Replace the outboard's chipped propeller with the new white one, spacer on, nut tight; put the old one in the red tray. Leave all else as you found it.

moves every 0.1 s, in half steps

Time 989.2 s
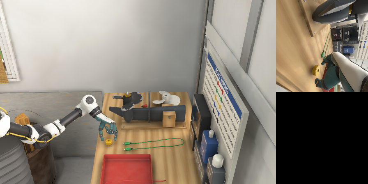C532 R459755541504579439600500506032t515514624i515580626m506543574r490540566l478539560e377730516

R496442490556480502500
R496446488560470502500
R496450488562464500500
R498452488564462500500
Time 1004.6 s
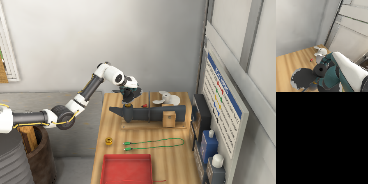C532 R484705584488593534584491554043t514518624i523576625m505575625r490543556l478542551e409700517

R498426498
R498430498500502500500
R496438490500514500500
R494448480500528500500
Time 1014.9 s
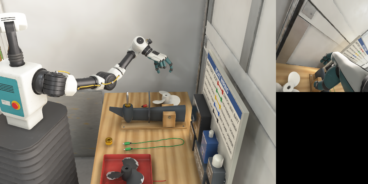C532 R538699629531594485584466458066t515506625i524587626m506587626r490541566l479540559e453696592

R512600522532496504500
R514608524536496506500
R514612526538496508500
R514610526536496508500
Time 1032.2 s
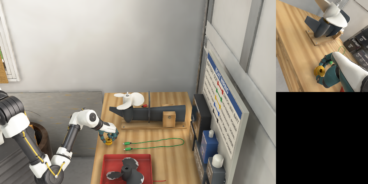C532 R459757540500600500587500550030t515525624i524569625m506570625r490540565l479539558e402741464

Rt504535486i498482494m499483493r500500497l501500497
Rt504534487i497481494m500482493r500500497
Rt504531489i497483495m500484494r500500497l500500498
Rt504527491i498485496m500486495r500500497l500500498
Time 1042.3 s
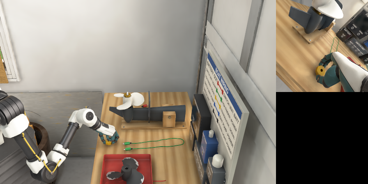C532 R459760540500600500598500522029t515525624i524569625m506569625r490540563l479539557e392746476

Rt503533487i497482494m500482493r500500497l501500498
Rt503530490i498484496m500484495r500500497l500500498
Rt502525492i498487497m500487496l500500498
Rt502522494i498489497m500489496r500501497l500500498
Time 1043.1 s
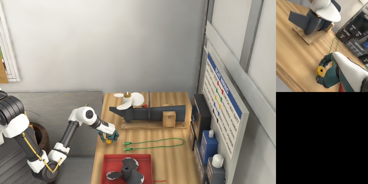C532 R459757541500600500598500522031t515523624i523569625m506569625r490541557l478541552e393746477

R502414510504488492500t503529491i498486496m500486495r499501499
R504400516506480488500t503531489i498484495m500485494r499502499
R506392520508472484500i498485496
R508388522508468482500t503531490
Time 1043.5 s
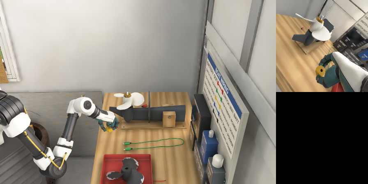C532 R461737544508600505593491536030t515524624i524569625m507569625r490543556l478542551e402743479

R510386524510464482500
R514388530510460482500t503529491m499486495
R516390536508454484500t503526492i498487497
R522398546504442486500t502524493i498488497m499488496
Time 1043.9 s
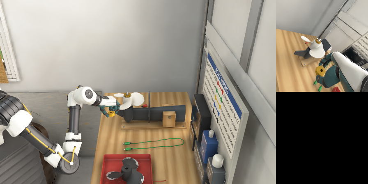C532 R464719549516598513581479556030t515524624i524569625m506569625r490543556l478542551e419732474

R528406560498428490500t502523493
R536422570492416494500t502522494i498489497m500489497
R542438576488410498500t502521494
R542456578486410502500
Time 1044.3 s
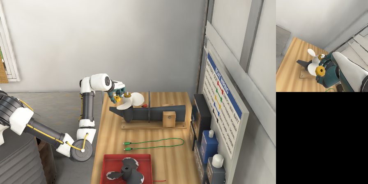C532 R471704561513598515541480589030t515524624i524569625m506569626r490543556l478542551e436715476

R538468576486416502500
R534478570486422502500
R528484558486432502500m500489496
R520488546488444502500
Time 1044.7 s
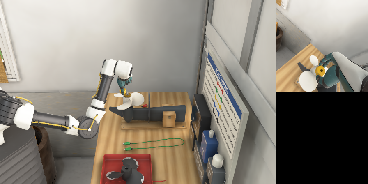C532 R479700575502600509486492599030t515524624i524569625m506569626r490543556l478542551e438706504

R516490536490454500500
R516492532490458500500
R518492534492460500500
R514500534492462500500
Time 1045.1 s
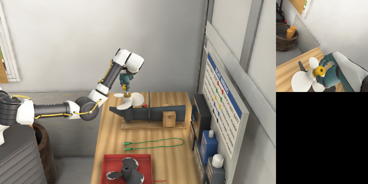C532 R482699581500600504462496592030t515524624i524569625m506569626r490543556l478542551e437691521

R510516528492468498500
R506524518494476498500
R502518508
hold
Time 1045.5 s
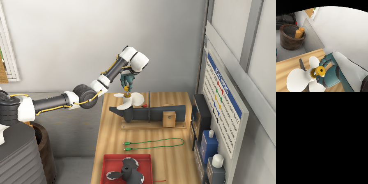C532 R484703585500600500447500584030t515524624i524569625m506569626r490543556l478542551e436680528

R496496498500500500500
hold
hold
hold
R494500496
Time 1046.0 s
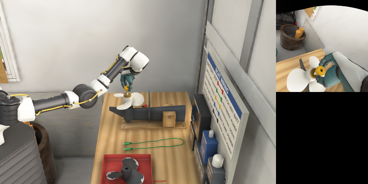C532 R484703585499600500446500584030t515524624i524569625m506569626r490543556l478542551e436679529

R492502494
R494506494
R494506498
R496506498
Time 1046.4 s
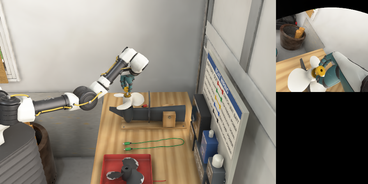C532 R484704584500600500447500585030t515524624i524569625m506569626r490543556l478542551e436682528

R494508500
R496506498
R496508498
R496506498
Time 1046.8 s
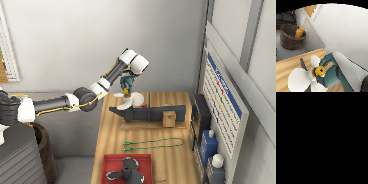C532 R484706585499600500447500584030t515524624i524569625m506569626r490543556l478542551e436683527

R494506498
R494502498
hold
Rt503523494i498488497m500488496
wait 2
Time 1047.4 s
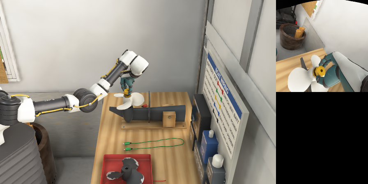C532 R484707585500600500447500585030t515523624i524568625m506569625r490543556l478542551e436684527

R496498498500526498500
R496498498500554498500
R496498498500570498500
R496498498500584500500
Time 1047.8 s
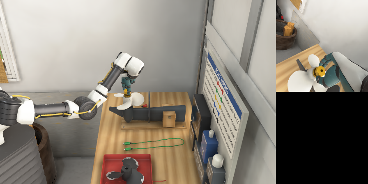C532 R484707585501600500466500594030t514523624i524568625m507569626r490543556l478542551e435695523

R496498498498604500500
R496498498500620500500t505522494i498489497m499489496
R496498498500628500500
R496498498500628500500
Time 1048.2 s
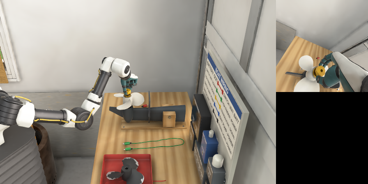C532 R484707585500600500533500594030t515523624i524568625m506569626r490543556l478542551e428708523

R496498498500630500500
R496498498498628500500t504524493i499487496m500488495
R494498498498628500500
R494498498498630500500t503525492i498487496
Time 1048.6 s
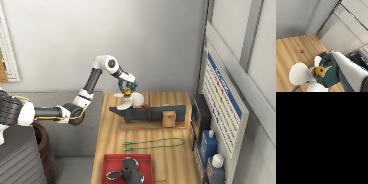C532 R484707585499600500593501537030t516523624i524569625m506569625r490543556l478542551e415709536

R494498500498630500500t503526492i498486496m500487495
R494496500498622500500t503527491
R494496500498604500500t503528491i498485496m500486495
R496496500498590500500
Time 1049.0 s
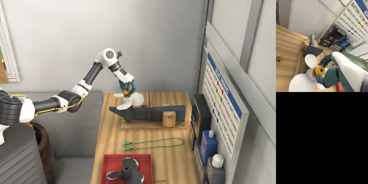C532 R484707585499600501587501451030t516524624i524569625m507569625r490543556l478542551e412696546

R496496498498572500500
R494496498498540498500t503527492i497486496m499487495
Rt503526492
R494496498500502500500t503525493m499488496
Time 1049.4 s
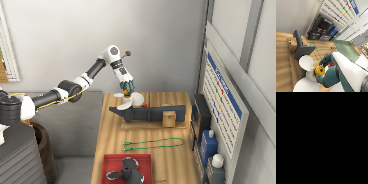C532 R484707585500600500567500426030t516524624i524569625m506569625r490543556l478542551e413686549

Rt503524493i498487497
hold
Rt501520495i499489497m500490497
Rt500508499i499496499m500496499
R496496498500496500500t500499500i500501500m500501500
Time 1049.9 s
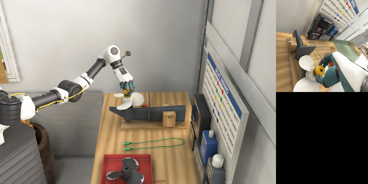C532 R484707585500600500567500426031t517523624i524570625m506569625r490543556l478542551e413685549

R496496500500474500500t500497500i500503500m500503500
R496496500500446500500t500495500i500504500m500505500
R496496498500426500500t499494500i500506500m500506500r500499502l500499503
R498496498500410500500t499496500r500498506
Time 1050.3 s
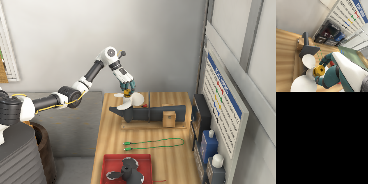C532 R484707585499600500585500448041t517518625i524575625m506574626r490543556l478541552e412695547

R498496498500394500500t499499500i500501500m500502500r500499504l501498506
R498496498500380500500r501497504
R498496498500374498500t499501500m500499500r500498504l500500503
R498496498500372498500l500500502
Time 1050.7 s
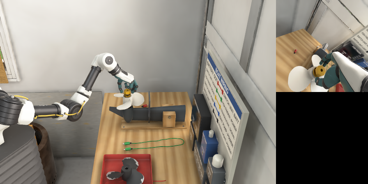C532 R484707585499600499598501521044t516517625i524576625m506576626r490539562l478539557e414708537

R496496498500374500500r500500502l500500502
R496494500500372500500r500500502
R496496500500372500500r500501501
R498496500502372502500r500501501
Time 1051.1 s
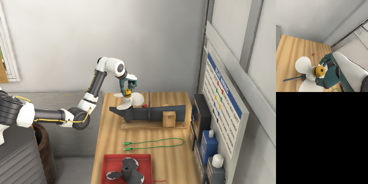C532 R484708585501600498549501587043t515518625i524576625m506576626r490539565l478539559e426709524

R498494498502374502500t500502500i500499500m500498500r500501501
R498494498502386502500t500504499i500498499m500498499
R496494498502404502500t501513498i499494499m500494498r500500498l501500498
R496496498500420502500t500506499i500497500m500497499r500500499l501500500
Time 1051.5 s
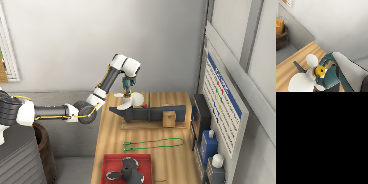C532 R484708585501600500483501599038t515520624i524574625m506574625r490540566l478539559e434696523

R496494498500432500500t501513498i499494500m500494499r500500498l501500498
R496494500500456500500t501527491i499488497m500488496r500500497l500500498
R496494500500486500500t503542481i498479493m500480492
R496496500500526500500t503542480m500480492r500500497l500500498
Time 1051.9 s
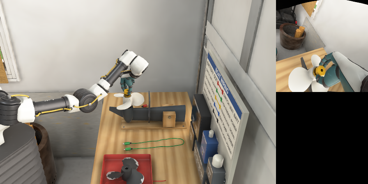C532 R484707584500600500447500585030t517525624i524570625m506570624r490540562l479540557e436685527

R496494500500556498500t503544479i497477493m499477491r500500497l501501498
R494494500500574498500t503541481i497479493m499478492l501501498
R496496502500592498500t503538483i497480494m499480492r500501497l500501498
R496496502500610500500t503534487i498484496m500483494l500500498
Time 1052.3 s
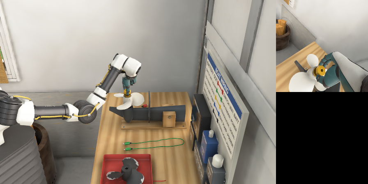C532 R484707584500600499488501599029t516525624i524569625m506570625r490540559l479541554e434699522

R496496500502622500500t502528490i498487496m500486495r500501497l500500498
R498496500502626500500t501523493i499489498m500488497l500501498
R498496500500630500500t501519495i499491498m500490497r499501498
R498496500498630500500t501517495i499493498m500491497l500501499
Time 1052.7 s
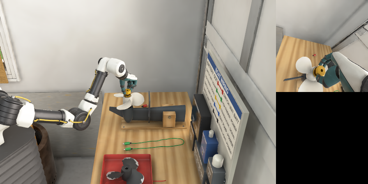C532 R484707585499600500564500577030t515525624i524569625m506570625r490541556l478541551e424710526

R498498498498630500500t501516496r500502499
R498496498498630498500t502519495i498493498
R496496498498630498500t503525492i498489497m499488496r500501500
R496496498498628498500t503530490i498487497m499485495
